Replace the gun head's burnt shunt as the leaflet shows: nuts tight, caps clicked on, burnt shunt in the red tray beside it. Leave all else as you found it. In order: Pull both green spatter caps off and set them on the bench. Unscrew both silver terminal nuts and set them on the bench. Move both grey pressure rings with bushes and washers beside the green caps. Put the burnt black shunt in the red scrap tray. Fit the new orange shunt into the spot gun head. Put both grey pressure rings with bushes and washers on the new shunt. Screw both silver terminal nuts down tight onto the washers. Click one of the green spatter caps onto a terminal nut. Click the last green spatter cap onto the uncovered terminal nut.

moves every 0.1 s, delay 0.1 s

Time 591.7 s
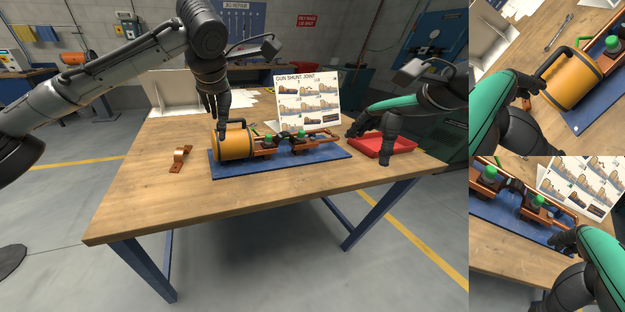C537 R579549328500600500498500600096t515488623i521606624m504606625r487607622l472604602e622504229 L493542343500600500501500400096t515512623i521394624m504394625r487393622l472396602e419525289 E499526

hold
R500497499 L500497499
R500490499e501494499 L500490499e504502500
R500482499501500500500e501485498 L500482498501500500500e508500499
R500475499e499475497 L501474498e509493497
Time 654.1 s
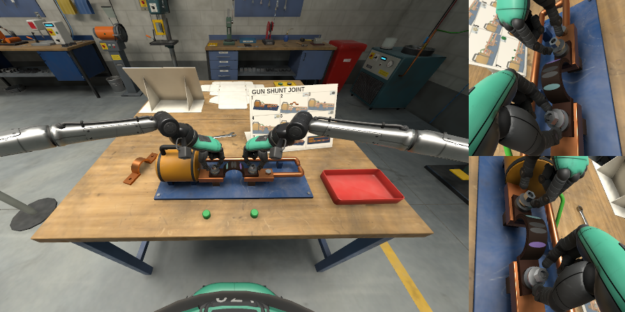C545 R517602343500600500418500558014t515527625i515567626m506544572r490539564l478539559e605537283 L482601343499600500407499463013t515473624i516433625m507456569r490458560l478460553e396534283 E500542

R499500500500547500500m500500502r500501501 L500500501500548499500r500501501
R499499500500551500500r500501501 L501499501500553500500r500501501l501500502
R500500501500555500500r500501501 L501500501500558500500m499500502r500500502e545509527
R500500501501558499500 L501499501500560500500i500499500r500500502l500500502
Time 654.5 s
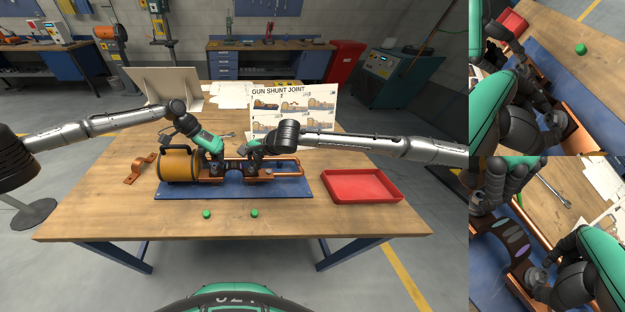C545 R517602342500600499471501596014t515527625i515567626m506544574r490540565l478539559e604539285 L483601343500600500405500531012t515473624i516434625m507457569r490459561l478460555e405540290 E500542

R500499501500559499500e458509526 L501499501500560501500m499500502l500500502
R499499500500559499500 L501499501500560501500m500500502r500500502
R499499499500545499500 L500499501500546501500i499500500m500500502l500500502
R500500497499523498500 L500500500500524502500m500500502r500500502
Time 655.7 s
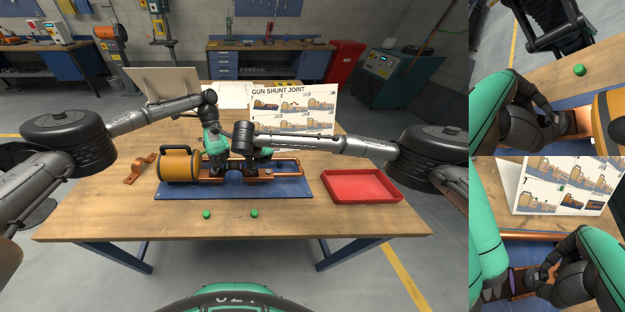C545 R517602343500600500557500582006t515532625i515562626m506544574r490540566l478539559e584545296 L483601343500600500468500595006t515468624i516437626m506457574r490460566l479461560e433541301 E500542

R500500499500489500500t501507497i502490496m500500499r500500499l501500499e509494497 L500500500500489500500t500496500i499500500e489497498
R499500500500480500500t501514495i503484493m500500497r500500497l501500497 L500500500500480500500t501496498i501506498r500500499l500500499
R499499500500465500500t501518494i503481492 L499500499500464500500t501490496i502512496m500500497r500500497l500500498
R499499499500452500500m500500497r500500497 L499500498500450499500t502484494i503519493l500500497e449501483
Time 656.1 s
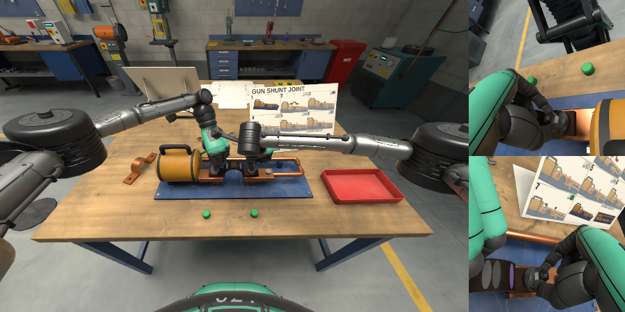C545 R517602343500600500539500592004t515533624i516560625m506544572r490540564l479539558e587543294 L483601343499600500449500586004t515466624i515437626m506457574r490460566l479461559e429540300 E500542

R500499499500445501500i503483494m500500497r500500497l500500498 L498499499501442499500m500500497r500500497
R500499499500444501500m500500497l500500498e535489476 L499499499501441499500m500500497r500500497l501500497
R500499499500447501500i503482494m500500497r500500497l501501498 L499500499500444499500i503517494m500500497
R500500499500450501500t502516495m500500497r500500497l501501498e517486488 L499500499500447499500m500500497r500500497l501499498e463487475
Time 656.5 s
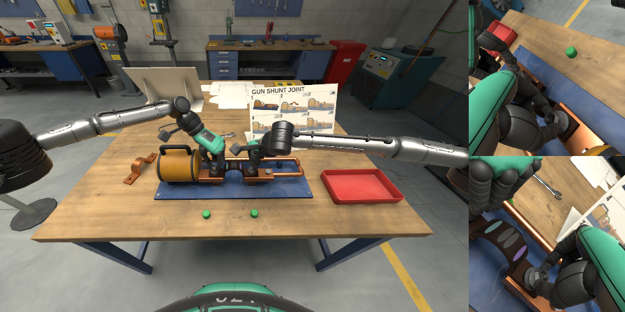C545 R517602343501600500466501594003t515534624i516560626m507544569r490540561l479540555e601540286 L483601343499600500403499525003t515466624i515439625m506457570r491460562l479460556e408540292 E500542

R501500499500454501500 L498500499500452499500m500500497r499500497l500500498
R501499500500459501500m500500497r500501498l500500498 L498500499500457499500
R501499500500462501500 L499500499500460500500m500500497r500499497l500500498
R500499500499463501500m500500497r499501498l500501498 L499500498500462500500
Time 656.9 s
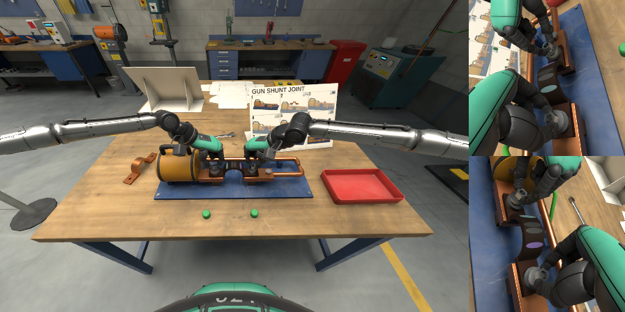C545 R517602342501600500418501557003t515534624i515560626m507544565r491540558l479540553e606536283 L482601343500600499408500462002t514465624i516438625m506456567r490460559l479460554e397534284 E500542

R500499500499463501500e490517507 L500500498500462500500t503485495m500500497l500499498e495499495
R500500500499463500500e486523509 L500500498500462501500e497516496
R500500499500458500500m500501499r500502499l500501499 L500501498500456501500m500499498r499499499l500499499e502525501
R500500499500451500500 L500501499501449501500
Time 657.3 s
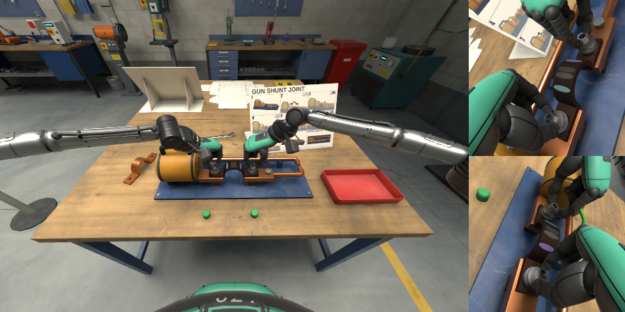C545 R517602343500600500400500509003t516534624i515560626m507544563r490541556l479541551e602541285 L483601343500600499440500420002t514464624i516438625m507456564r491459557l478459552e395534282 E500542

R500499499499461500500 L500500500501459501500
R500499499499480500500 L500500500501479501500r500498499
hold
hold
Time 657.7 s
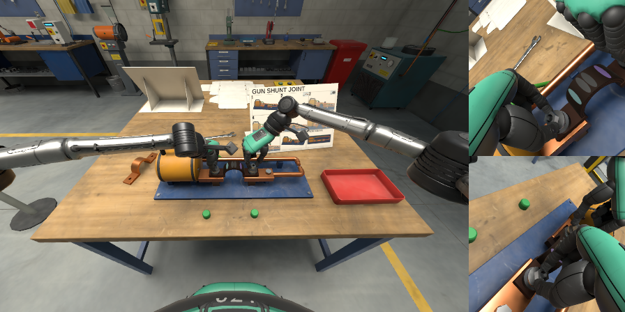C545 R517601343500600500406500466004t516534624i515560626m507545563r490543556l478542550e593545291 L483601343501600500482501402003t515465624i516438625m507455563r490457556l478459551e399540285 E500542

hold
R501499500500501500500t500510497i502487496 L500500499500501501500t501490497i501512497
R501499500500505500500t500502499i500497499 L500500499500505501500t500498499i500503499
R501500500500521500500t500499500i500501500 L500500499500521500500t500501500i500499500
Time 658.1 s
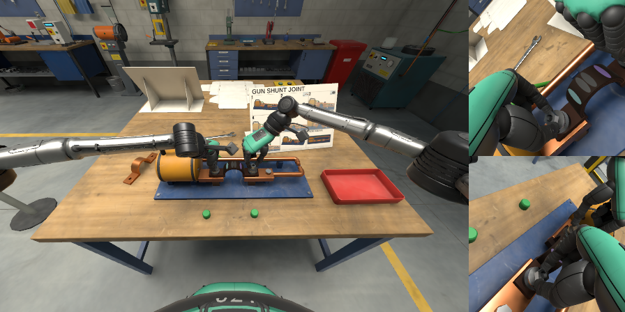C545 R517601343500600500406500467004t515534624i515561626m507545563r490543556l478542550e593545291 L483601343500600501481501402003t515465624i515438626m507455563r490457556l478459551e399540285 E500542

R501500500500538499500t500498500i500501500 L499500499499538500500t500502500i500499500e486487489
R501500499500546500500t501498500i500502500 L498500499500546499500t500502500i500499500
R500499499501544500500t501497500i500501499e524485484 L499498500500545499500t500503500i500499499
R500499500501541501500t500494500i499505499m500500502r500499502l500499501 L500499500501542499500t500504500i501498499
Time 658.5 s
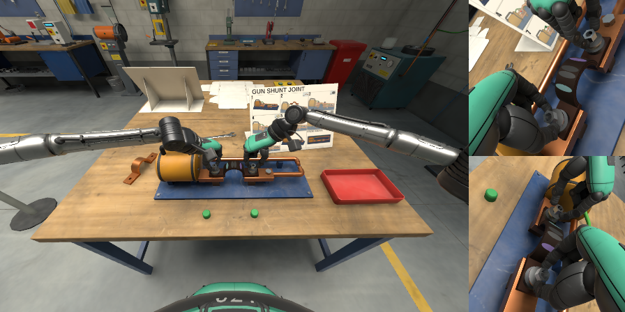C545 R517602342501600499401501516009t515531624i515564627m507545563r490543556l478542550e601544286 L482601343499600500436499423007t515467624i515434626m507455563r490457556l478459551e395536282 E500542

R499499500501540501500t500496500m500497504r500497503l501498505 L500498502501541499500
R499500499500541501500i500503499m500499505r500498506l500498504e507506492 L500499502500542499500
R499500499500543500500i501500500m500499507r500499504l500498506e502522494 L500499502500543499500t500502500i500501500m500501505r500501502l501502502e514524509
R500500499500548500500l500499504e494533498 L501499501500548500500t500502500m500501506r500502506l500502505
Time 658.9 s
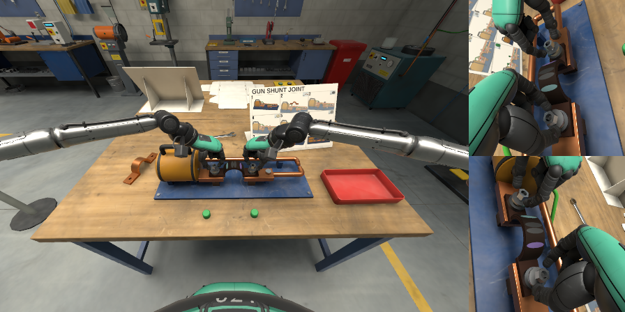C545 R517602342500600500425500566014t515527624i515568625m507544567r490540560l478540555e606541282 L482601343499600500404499471012t515471624i516432625m507455563r490457556l478459551e396537283 E500542

R500500500500555499500i500499500m499500505r500500502l501499504 L500500501500555500500i499501500m500500507r500502504l500502505
R499500501500560499500r500500502l501500502 L501498502500561500500m500500506r500503504
R499499501500562499500m500500502r500500502 L501499501500563500500t500501500m500500505r500502503l501500502
R500499500501550499500m500500502r500500502 L501499501500551500500r500501503l501500502
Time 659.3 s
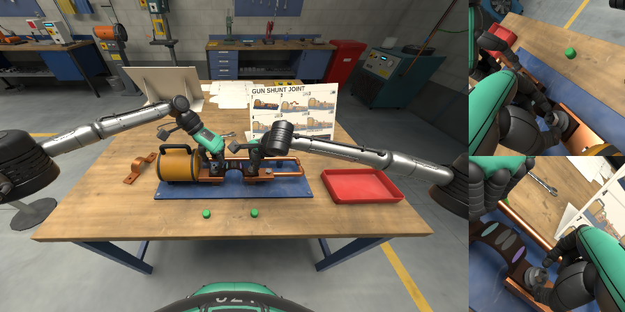C545 R517601342499600499492501600014t515527624i515567625m506543573r490540563l479539559e601551284 L483600343500600500411500546012t515472624i515433625m507457571r490460562l478461556e408545291 E500542

R500499499501527499500r500500502 L500499500500527501500r500500502
Rr500500502 L499499500500508502500m500500501r500500502l500500502
R500500498499501499500
R500500499 Lr500499501
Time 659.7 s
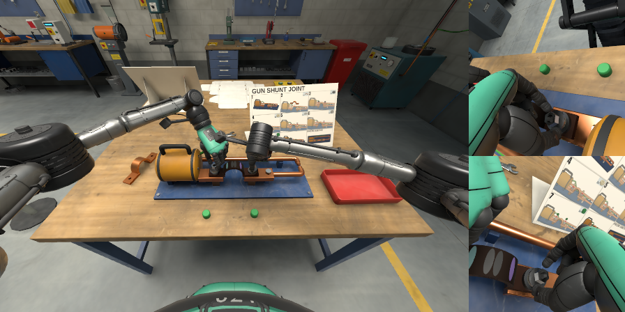C545 R517601342499600501526500597014t515527624i515567625m506543574r490540566l479539559e592554289 L483600343500600500433501574013t515473624i515433625m507457574r490461565l479461559e421545297 E500542

L500500500500500500500r500499501
hold
Rt500502500i500498500 Lt500499500i500502500
Rt500504500i500496500 Lt500497500i500504500
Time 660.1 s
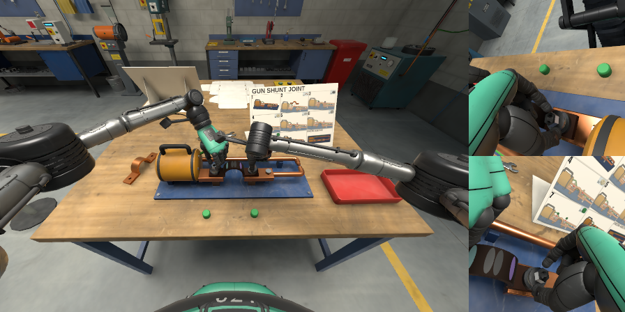C545 R517601342500600500526500597014t515527624i515567625m506543574r490540566l479539559e592554289 L483600343500600500433501574013t515473624i515433625m507457574r490460566l479461559e421545297 E500542

R500499500i500496500
Rt500504500i500496500 Lt500497500i500504500
R500500500500499500500t499503500i500495500 L500500500500499500500t500497500i501504500
R500500500500498500500t499503500i500495500 L500500500500498500500i501505500
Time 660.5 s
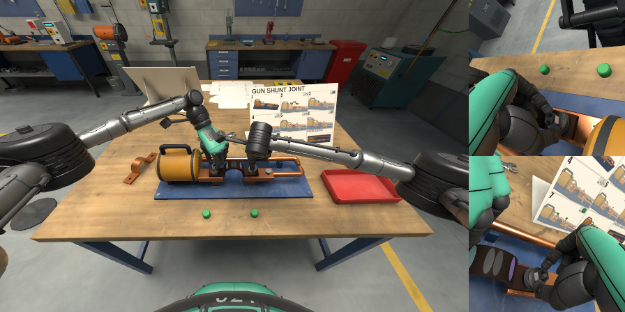C545 R517601343500600500526500597007t515531624i515563625m506543574r490540566l479539559e592554289 L483600343500600500433500574007t515469624i515437625m507457574r490460566l479461559e421545297 E500542

R500500500500496500500t500504500i500497500 L500500500500496500500t500497501i500499500e496496499
R500500500500490500500t501505498i501495498m500500499 L499500500500490500500
R500500500500481500500t501511497i502488496m500500497r500500497l500500498 L499500500500481500500t500499500i500505499
R500500500500466500500t502516494i503483493e525490486 L499500500500465500500t501493497i502513497m500500498r500500498l500500499
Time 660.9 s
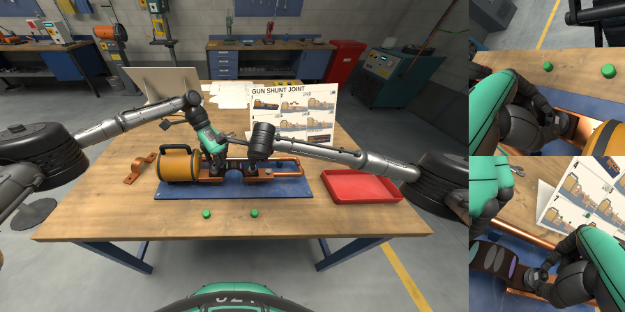C545 R517601343500600500516500599005t516532624i516561625m506543574r490540566l479539559e593554288 L483600343500600500425500567005t515467625i515436626m507457574r490460566l479461559e419544297 E500542

R500500500500452500500i503484494m500500497r500500497l501500497 L499500499500451500500t502487495i503518495m500500497r500500497l501500497
R500500499500445501500t501517494m500500497r500500497 L499500499500445500500t502484494i503518494m500500497
R500500499499445501500t500516495m500500497r500500497l501501498e521484486 L499500499501445499500t502484495m500500497r500500497l501499497e460491474
R500499499500449501500i502484494m500500497r500500497l500500498 L499500499501450499500m500500497r500500497
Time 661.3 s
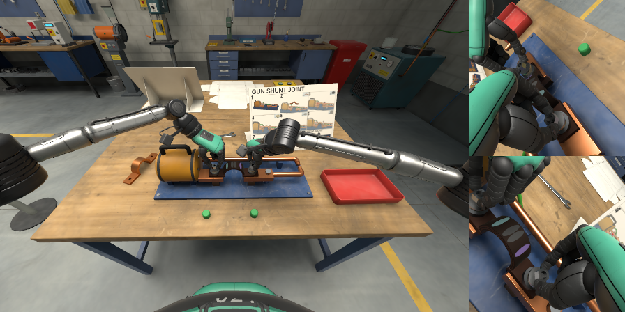C545 R517601343501600500453501588003t516534624i516560625m506544570r490540562l479539556e603550282 L483601343499600499400499508003t514466624i516440626m507457571r490460563l479461557e404545289 E500542

R501499500500454501500 L499499499500454499500m500500497l500500498
R501500500500457502500t502515495i502483494m500500497r500501497l500500498 L499500499500457499500m500500497r500500497l500500498
R500499500499457501500 L500500499500457500500e490500491
R500499500499455501500i503483494m500500497l500501498 L501500498500456501500i503518493m500500497r500499497l500499498e497518494
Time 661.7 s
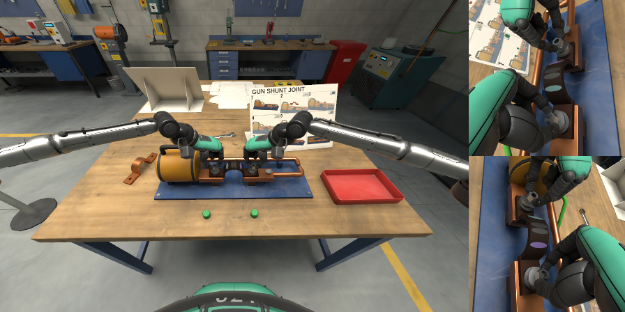C545 R517601343501600500409500542003t515534624i515560625m506544567r491540558l479540554e605547281 L483601343500600500416500446003t515466624i516439626m507456567r491460559l479460554e395540282 E500542

R500500500499452500500m500500497r499501498 L501501499500453501500e504527498
R500500500500448500500 L500500500500449501500t503486495i502519493m500500497l500499498
R500498499500453501500 L501499500501453500500m500499498r499499499
R500497499499472501500m500501499r500502499l500501499 L501497500501471501500
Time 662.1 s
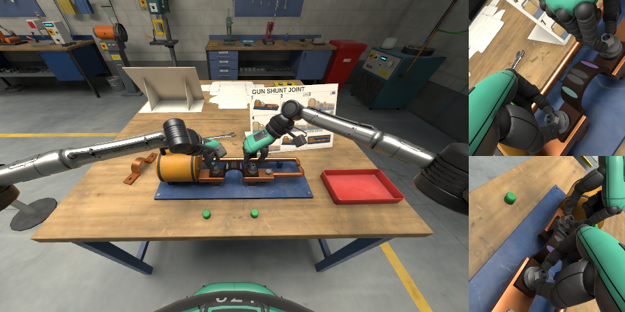C545 R517601343501600501403501476003t515534624i516560625m507544564r490541557l479540552e596549288 L483601343501600499467499406003t515466624i516439626m507456564r491459557l478459552e396548281 E500542

R500495500499490500500 L501496500
Lt502485495i503518494m500499499r500498499l500499499
L500498499
R500500499
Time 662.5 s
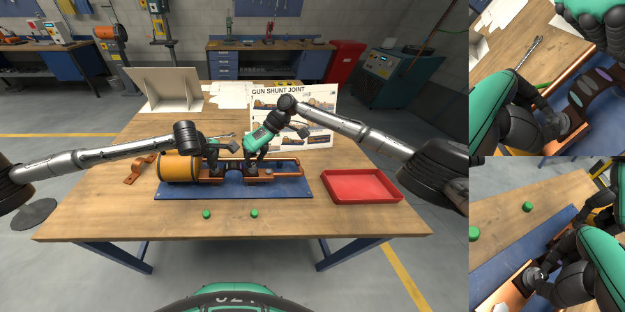C545 R517600343500600500408500461004t515534624i516560625m507545563r490543556l478541551e591549291 L483600344500600500483500401004t516467624i516440626m507455563r490458556l478458551e399549284 E500542

hold
hold
R501494496500502500500 L501495497500502500500
R503488492500505500500 L502489491500504500500
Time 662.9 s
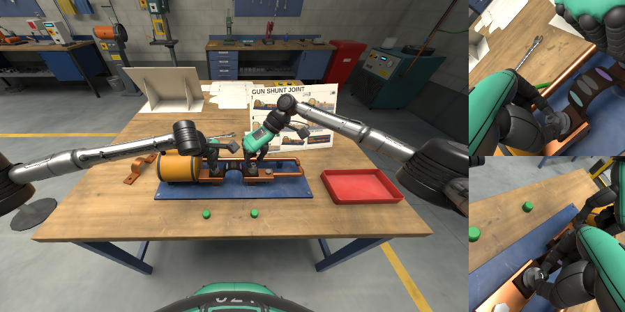C545 R517600343500600500408500462004t515534624i516560625m507545563r490543556l478541551e591549291 L483600343500600500483500402004t516467624i516440626m507455562r490457556l478458550e399549284 E500542

R510492479500514500500e532493481 L506492477500511500500
R518504464500524500500 L510504462500518500500
R522519455500533500500 L512519454500525500500
R521530456500538500500 L512529455500529499500e485505483
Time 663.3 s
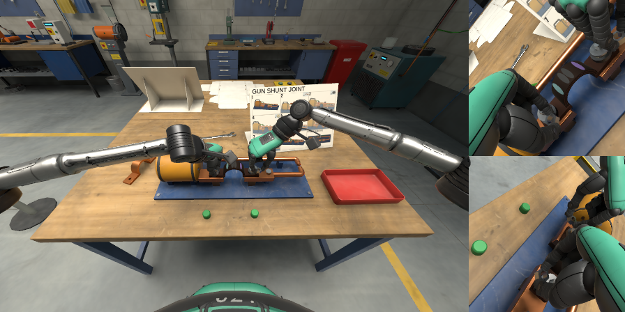C545 R522599333501600500401501485004t515534624i516560625m507545563r490543556l478541551e602547284 L486599333500600500465500406004t516467624i516440626m507455562r490457556l478458550e396548281 E500542

R518538460500539500500 L510538459499531499500
R516542463500538500500 L508542464499530499500
R513541468500534500500 L507541469500527499500
R511537473500530501500 L506538473500523499500t500484495i503517493
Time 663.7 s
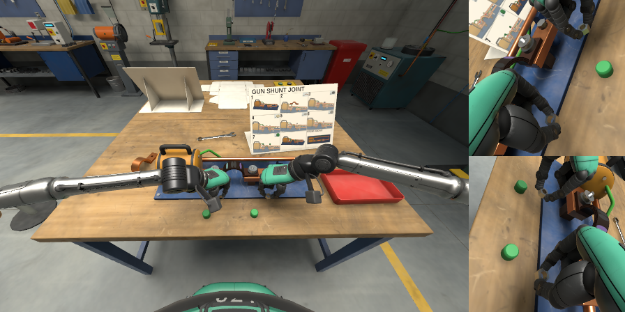C545 R529615317501600500407501537004t515534624i516560625m507545563r490543556l478541551e618548265 L490614317500600500430500429004t516467624i516440626m507455562r490457556l478458550e392551275 E500542

R508531482500519501500 L504532482500515499500
R504526491500508500500 L502526491
R501516498 L501516497
R500507500 L500507500499500500500
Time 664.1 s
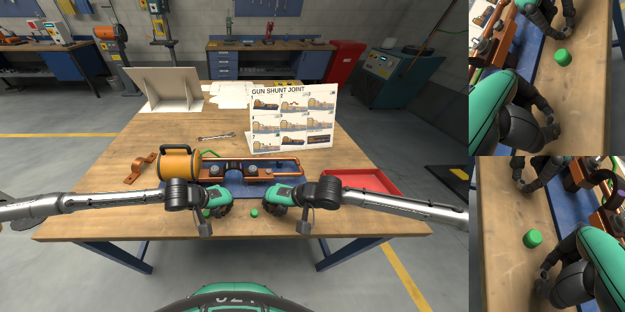C545 R531627311500600500418500557004t515534624i516560625m507545563r490543556l478541551e621551257 L491626311500600500418501442004t516467624i516441625m507455562r490457556l478458550e391556274 E500542

hold
hold
Rt502514496i502487496 Lt500487496i502514495
Rt501506498i501494498 Lt500494498i501506498
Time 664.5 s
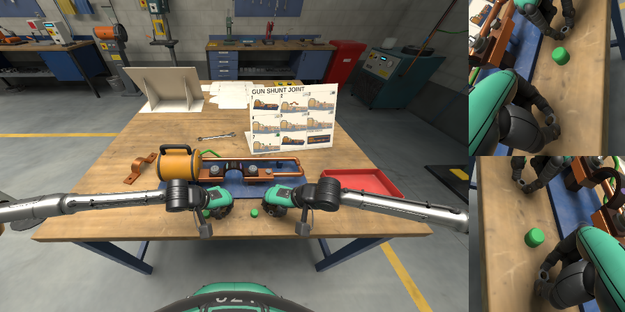C545 R531627311500600500418500557004t515533624i516560625m507545563r490543556l478541551e621551257 L491627311501600500418500443005t516468624i516441625m507455562r490457556l478458550e392556274 E500542

Rt500499500i500501500 Lt500501500i500499500
R501500501t500499500 L500500501t500501500
R500489502t500499500i500502500 L500492501t500502500i500498500
R498476505500498500500t500499500i500503500 L499483502500499500500t500502500i500498500
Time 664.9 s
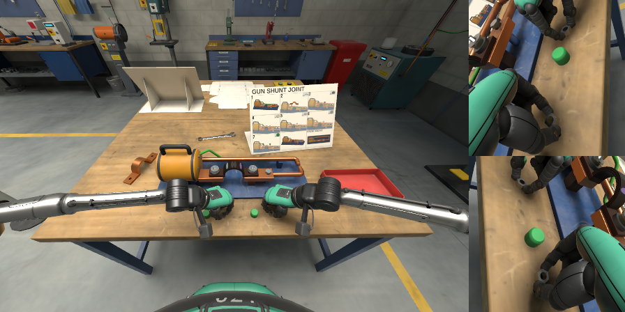C545 R532627311500600500418500557007t515531624i516561625m507545563r490543556l478541551e621551257 L491627311500600500418500442007t516470624i516440625m507455562r490457556l478458550e392556274 E500542

R496471509500485500500t500496500i500505500m500500501 L498475507501493500500t500504500i499495500m500500501e497489502
R494473513499470499500t500490500i499510500m500500502r500499502l501498503 L497473511500486501500t500509500i499490500m500500502r500501502l500501501
R492473518499458500500t500488500i499512500m500499507r500498506l501498505 L496470518500478501500t500511500i500487500m500502507r500502506l501502505
R490470522499454501500m500498508r500499504l500499504 L495467524500473500500i500490500m499502508r500502504l501503505
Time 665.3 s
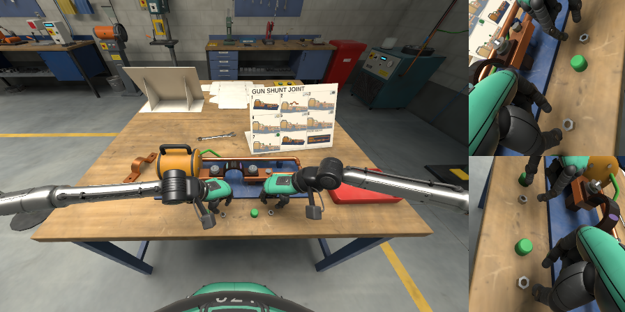C545 R530616314501600500406501533017t515524624i515569625m507545564r490542557l479540553e621548260 L490617314500600500426500432018t515476624i515432625m507455564r490458557l478459551e391553274 E500542

R489469523500452501500i500505500m500499507r500499506l500500502e473499541 L493466527500469500500m499501508r500501506l501501506
R488469522500450501500t500498500m500500505r500499505l500500502e465498546 L493466527500467501500r500501505
R488472521499450501500e458498547 L493469528500466501500m500500503l500500503
R489477521499450500500e451499546 L492472531500466501500l500500502
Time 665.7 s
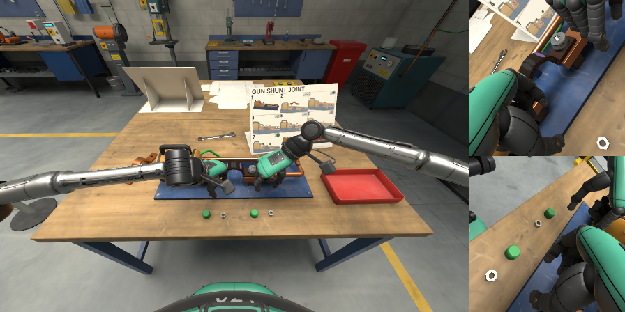C545 R526604323500600501406500467027t515518624i515576625m507543573r490541564l478539557e611547276 L488603324501600500462500407027t515482624i515424625m506457573r490460564l479461558e394552278 E500542

R487480527500450500500r500500501l500500502e441495546 L491480535500467501500r500500501
R484482534500450499500e429490545 L491488538500470501500
R484490533500451499500e424489538 L491502534500476501500
R486501528500453499500l501500501e425492527 L493513526501482501500
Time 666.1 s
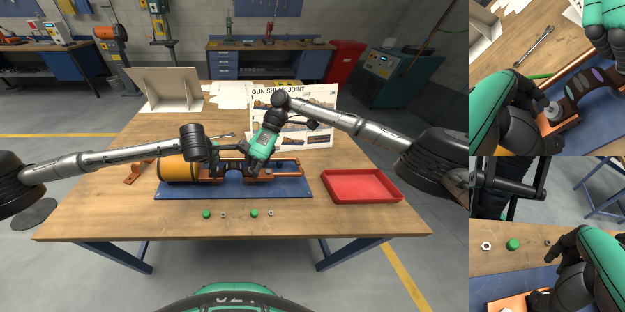C545 R521597335499600500448500414027t515517624i515576625m507543574r490540566l478539559e588545294 L484596338501600500505500400027t515483624i515424625m506457574r490460566l479461559e402551285 E500542

R490514520500468499500e443498514 L496520515501490501500
R493523513 L499521506
R498528506 L500520501
R500524502501500499500 L501517499
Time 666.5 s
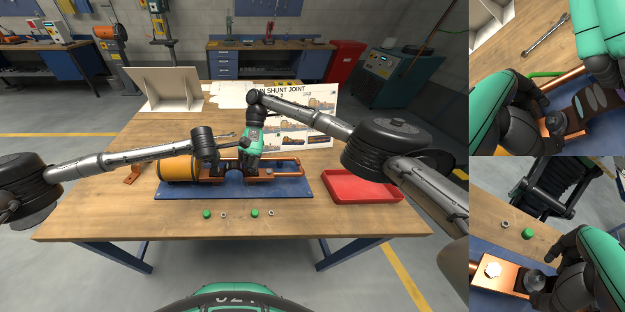C545 R517603342499600499482499402027t515517624i515576625m507543574r490540566l479539559e565544301 L483604344500600500518500402027t515483624i515424625m506457574r490460566l479461559e407554288 E500542

R501515501 L500511499
R500506500
hold
hold
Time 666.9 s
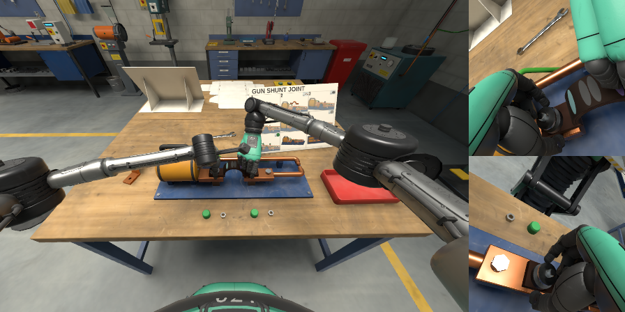C545 R517608343500600500483500402027t515517624i515576625m507543574r490540566l479539559e562547300 L482608344500600500518500402027t515483624i515424625m506457574r490460566l479461559e407556287 E500542

R500500500
hold
Rt500502500i500498500 Lt500498500i500502500
Rt500505500i500496500 Lt500495500i500505500
Ri500496500
Rt500504500i500496500 Lt500495500i500505500
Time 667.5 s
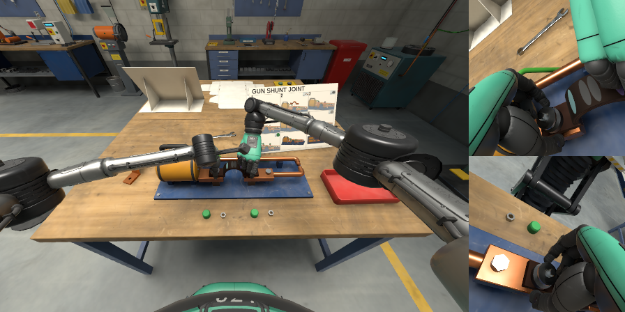C545 R517608343500600500483500402025t515519624i515574625m507543574r490540566l479539559e562547301 L482608344500600500517500402024t515481624i515426625m506457574r490460566l479461559e407556287 E500542

Rt500504500i500496500 Lt500496500i500505500
Rt500504500i500496500 Lt500496500i500505500
Rt500499500i500496500 Lt500498499i500502499
Rt500502500i500498500 Lt500493498i501507498m500500499r500500499l500500499
